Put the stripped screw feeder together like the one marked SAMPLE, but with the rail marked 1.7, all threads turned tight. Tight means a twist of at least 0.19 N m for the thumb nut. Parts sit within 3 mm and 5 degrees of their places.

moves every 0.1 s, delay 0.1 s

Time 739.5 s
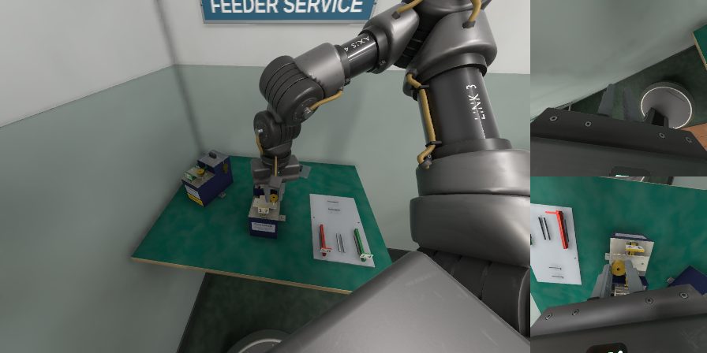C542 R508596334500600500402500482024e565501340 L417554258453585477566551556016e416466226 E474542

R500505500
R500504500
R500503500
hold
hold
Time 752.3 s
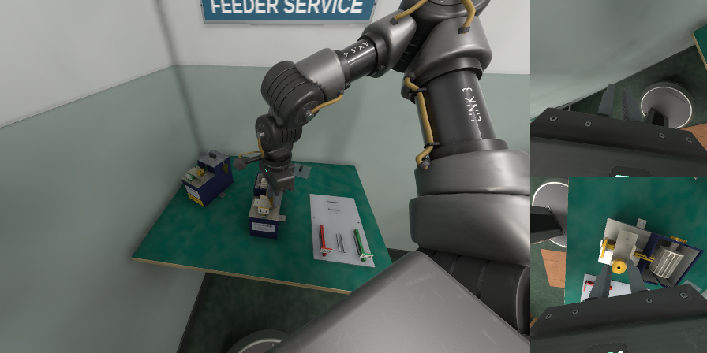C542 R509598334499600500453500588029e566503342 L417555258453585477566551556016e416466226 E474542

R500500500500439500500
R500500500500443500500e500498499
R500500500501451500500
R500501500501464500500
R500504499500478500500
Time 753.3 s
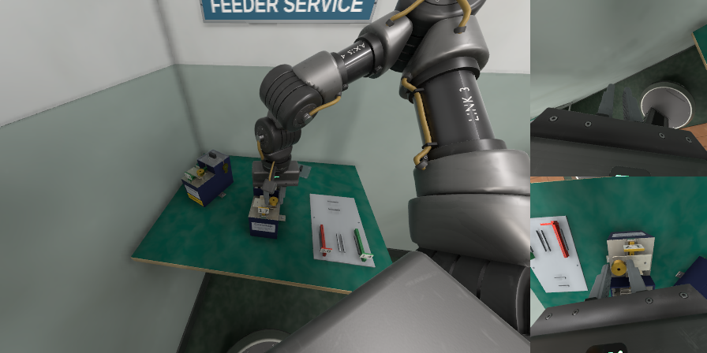C542 R509599334500600500400500498029e564503341 L417554257453585477566551555016e416466225 E474542

R500500500
R500500500
hold
R500500500500503500500
R500500500499516500500
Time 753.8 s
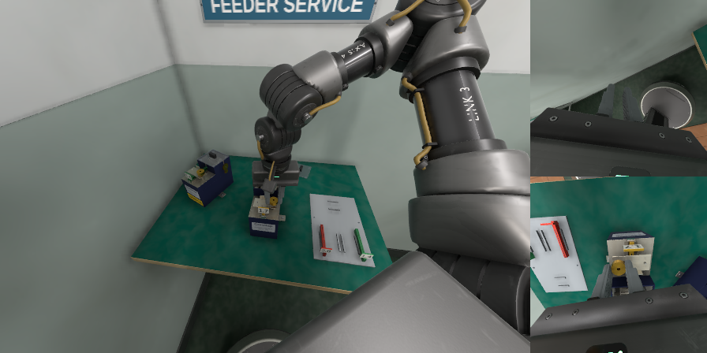C542 R509599334500600500400500498024e565503341 L417554258453585477566551556016e416466225 E474542

R500500500499532500500e500499500
R500500500500547500500
R500500500500556500500
R500500500500560500500e501501500
R500500500500561500500
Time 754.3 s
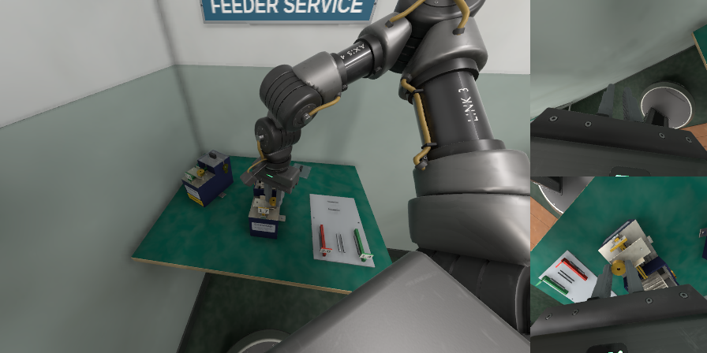C542 R509599334500600500423500564023e565503342 L417555258453585477566551555016e416466226 E474542

R500500500500561500500
R500500500500562501500e501500500
R500500500500562501500
R500500500500562501500
R500500500499562500500e500500500
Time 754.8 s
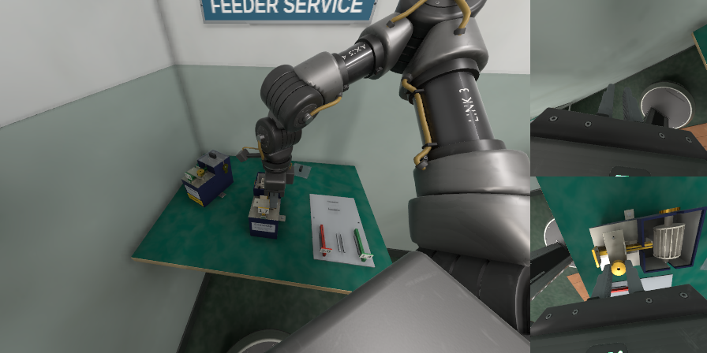C542 R509599334499600500519500598023e565503342 L417554258453585477566551556016e416466226 E474542

R500500500499562500500
R500500500500562500500
R500500500500561501500e500501500
R500500500500561501500
R500500500500562500500e499499499
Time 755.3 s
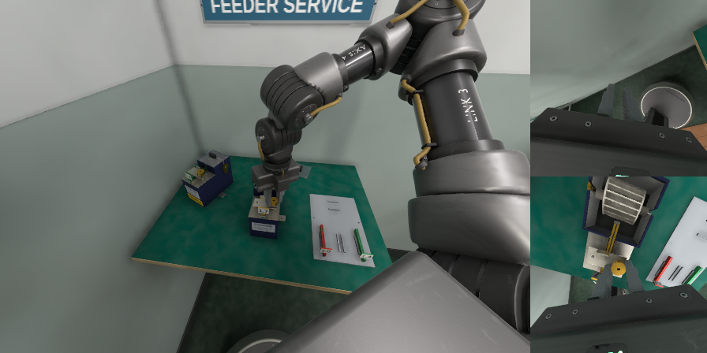C542 R509599334499600501596501530023e565504342 L417555257453585477566551555016e416466226 E474542

R500500500499562500500
R500501500500561500500e499500501
R500501500500562500500
R500501500500561500500e499499500
R500501500500562501500
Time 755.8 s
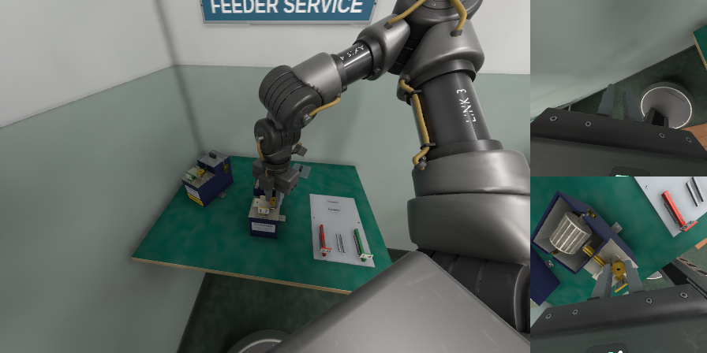C542 R509599334500600501571501429023e564504342 L417554258453585477566551556016e416466226 E474542

R500501500500561501500
R500501500500562501500e500500501
R500501500499560501500
R500501500499551500500
R500501500499539500510
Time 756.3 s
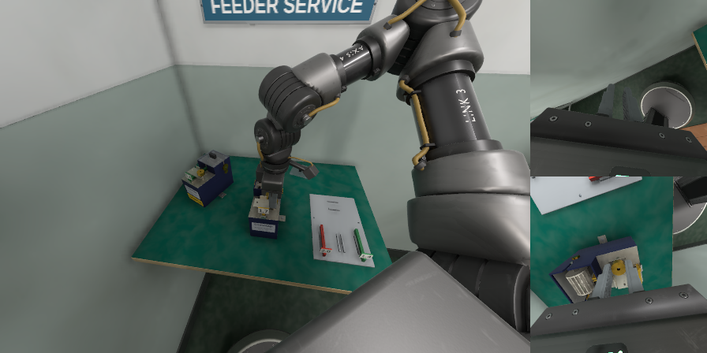C542 R509599334500600501473501404023e564504343 L417555258453585477566551556016e416466226 E474542

R500501500500522500505e500499499
R500500500500508500500
hold
R500500500500500500500
hold
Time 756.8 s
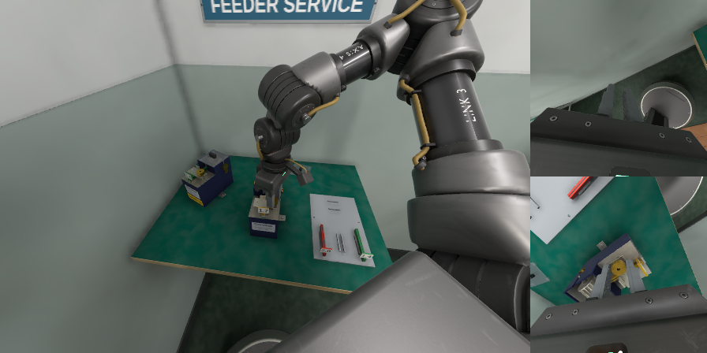C542 R509599334500600501448501415029e564504342 L417554257453585477566551556016e416466225 E474542

R500500500500498500500
R500498500500489500500
R500496500500477500500
R500495500500461500500
R500497499500447500500e501496498
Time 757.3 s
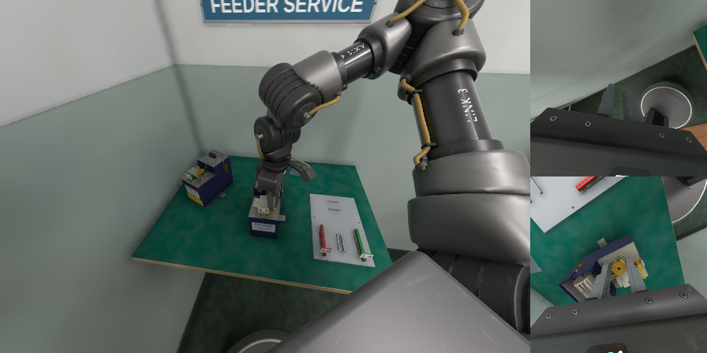C542 R509598334500600501468501405028e565503342 L417554258453585477566551556016e416466225 E474542

R500499500500441500500
R500500500501438500500
R500500500501438500500e500499499
R500500500501438499500
R500499500500439499500
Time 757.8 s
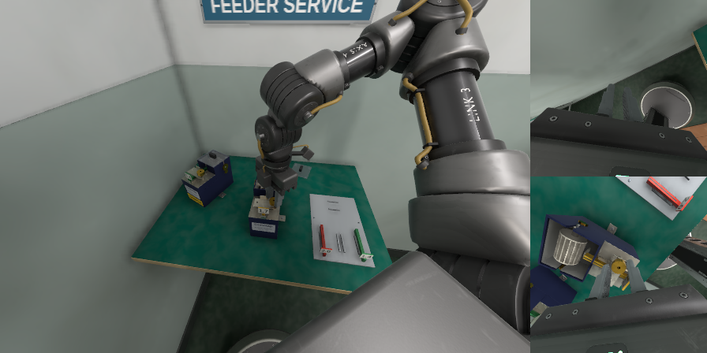C542 R509598334499600501566501425028e565503342 L417555257453585477566551555016e416466226 E474542

R500499500500439500500e501499499
R500500500500439500500
R500500500501439500500
R500500500501438500500e501500499
R500500500500438500500
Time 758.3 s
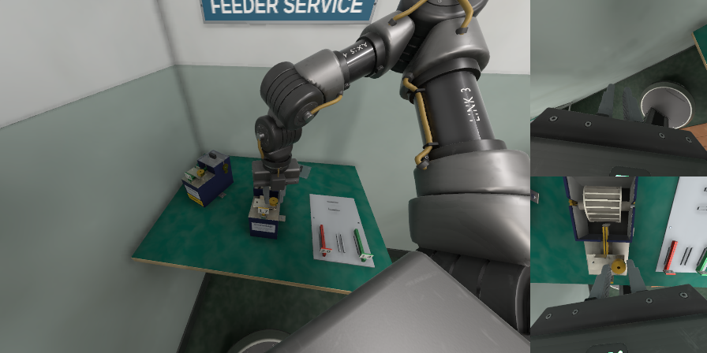C542 R508598334499600501598501522029e565503342 L417555258453585477566551555016e416466226 E474542

R500500499500438500500
R500500499500438500500e500499499
R500500500501438500500
R500499500501439500500
R500500500500438500500e499499499
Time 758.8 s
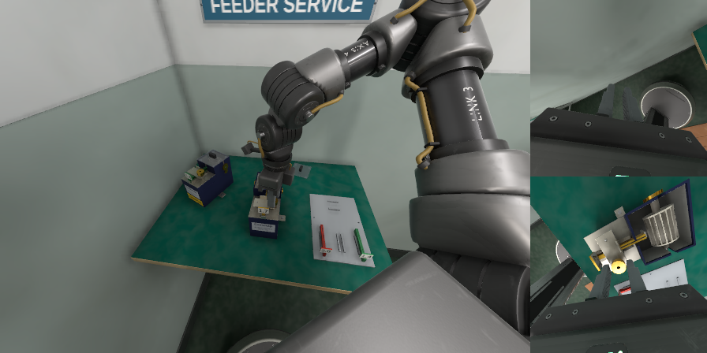C542 R508598334499600500516500599028e566503341 L417554258453585477566551556016e416466226 E474542

R500500500500439499500
R500500500501438500500
R500500500501438500500
R500500500500438500500e499498499
R500500500500440499500
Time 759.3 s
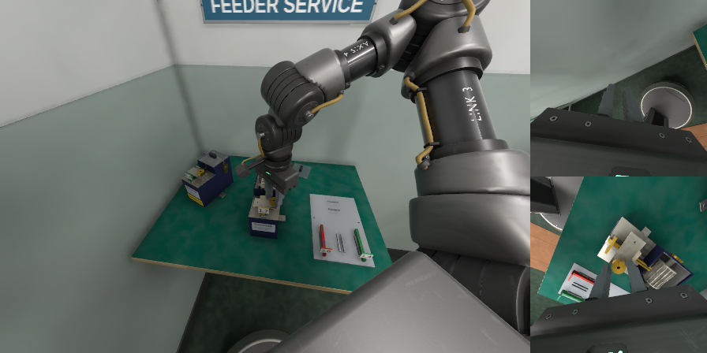C542 R509598334499600500427499569029e566502341 L417554258453585477566551556016e416466226 E474542

R500499500500447499500
R500500500500456500500
R500503500500471500500
R501505500500485500500
R500504500500494500500
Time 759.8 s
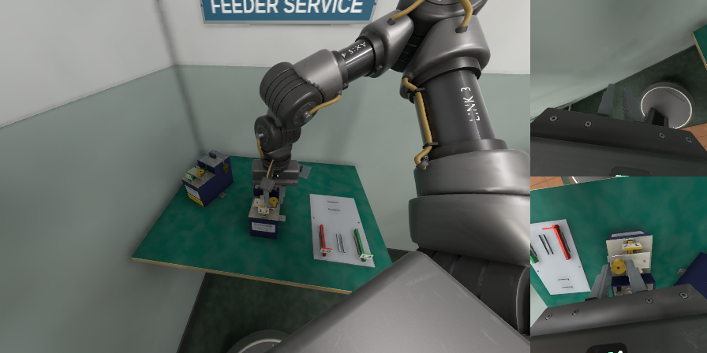C542 R509599334500600500400500500028e565502341 L417555258453585477566551555016e416466226 E474542

hold
R500500499
hold
hold
R500500500500501500471
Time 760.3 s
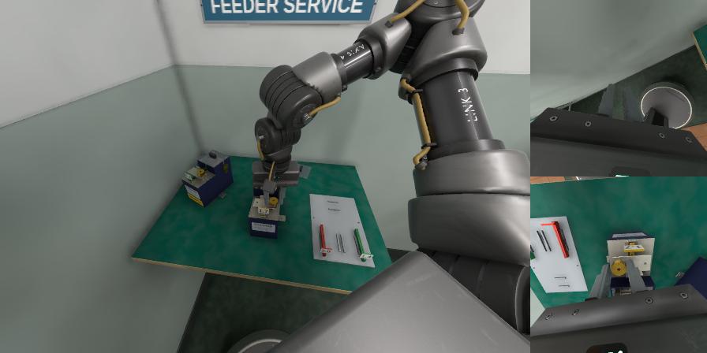C542 R509599334500600500400500497028e565503342 L417555258453585477566551556016e416466226 E474542

hold
R500500500500500500500
hold
R500500500500508500500e499497498
R500500500500524500500
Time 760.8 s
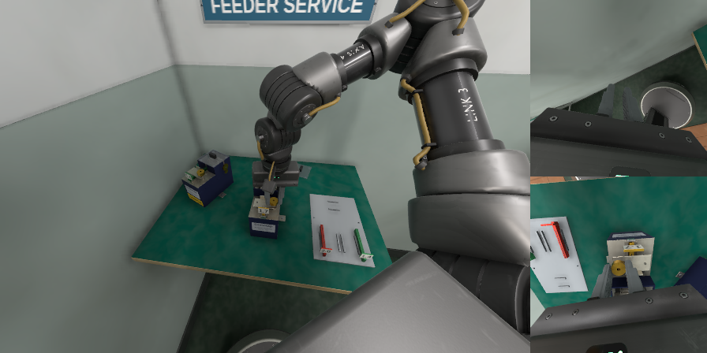C542 R509599334500600500400500498024e565503342 L417555258453585477566551556016e416466226 E474542

R500500500500540500500
R500500500500552500500e501501500
R500500500500559500500
R500500500500562500500e501500500
R500500500500562500500
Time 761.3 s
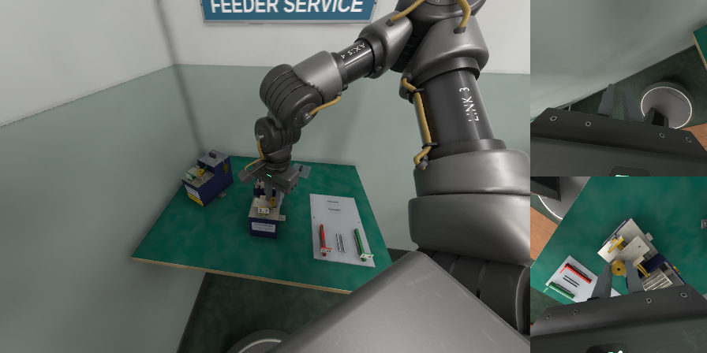C542 R509599334500600500430500571023e565503342 L417554257453585477566551556016e416466225 E474542

R500500500500561501500e501500500
R500500500500561501500
R500500500500561501500
R500500500499561500500e500500500
R500500500499562500500
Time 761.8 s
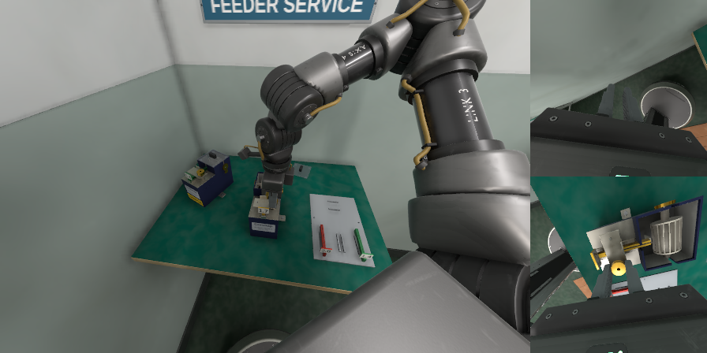C542 R508599334499600501529500596023e565503342 L417554258453585477566551555016e416466226 E474542

R500500500500562500500
R500500500500562500500e500500500
R500500500500561501500
R500500500500562501500e500499499
R500500500500562501500
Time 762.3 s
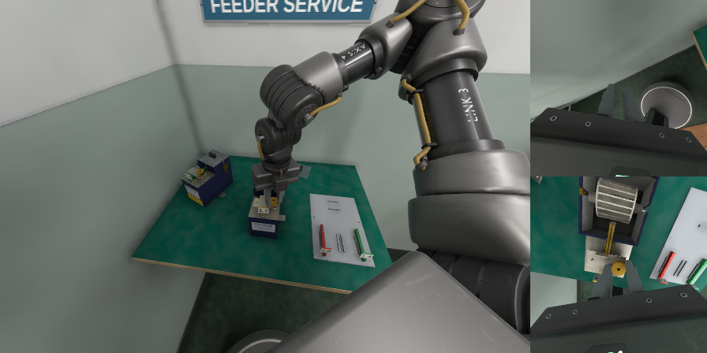C542 R509599334499600501598501519023e565503342 L417554258453585477566551556016e416466226 E474542

R500500500499562500500e499499500
R500500500499562501500
R500500500500561501500
R500500500500561500500e499500500
R500500500500562500500
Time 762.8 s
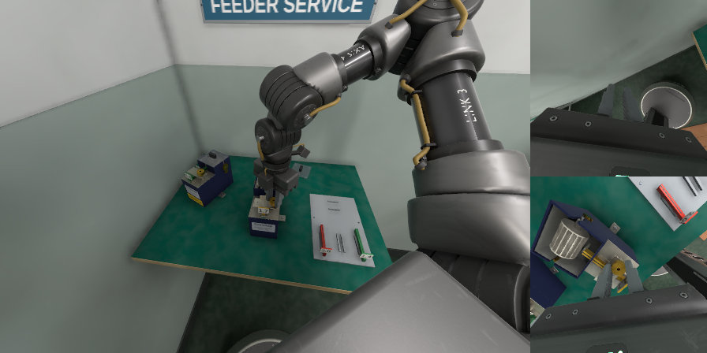C542 R509599334500600501563501422023e565504342 L417554258453585477566551555016e416466226 E474542

R500500500500562500500e499499500
R500500500500562501500
R500500500500555501500e500499500
R500500500500545501500
R500500500499530500510
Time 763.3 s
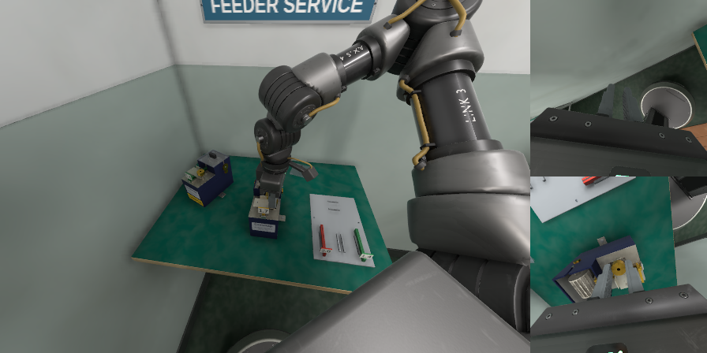C542 R509599334500600501466501406023e564504342 L417555258453585477566551556016e416466226 E474542

R500500500499515500506
hold
hold
R500499500500494500500
R500496500500484500500
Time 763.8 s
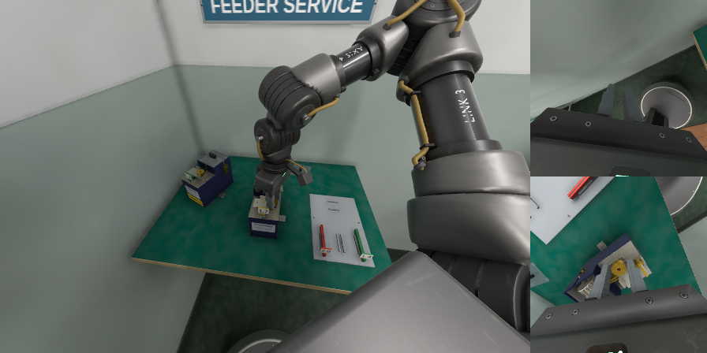C542 R509600334500600500449500414029e564504343 L417555257453585477566551555016e416466226 E474542

R500495500501469500500e501495496
R500496500501453500500e501495496
R500498499500443500500e500497498
R500499500500439500500
R500500500500439500500
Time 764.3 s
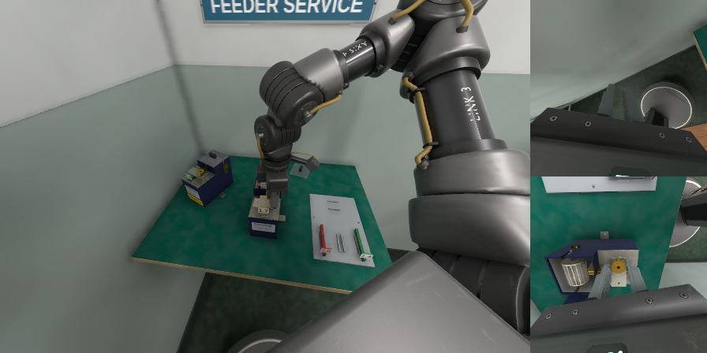C542 R509598334500600501518501402029e565503342 L417555258453585477566551556016e416466226 E474542

R500501500501439499500e499499499
R500500500501439499500
R500499500501439500500
R500499500500438500500e502499499
R500500500500438500500
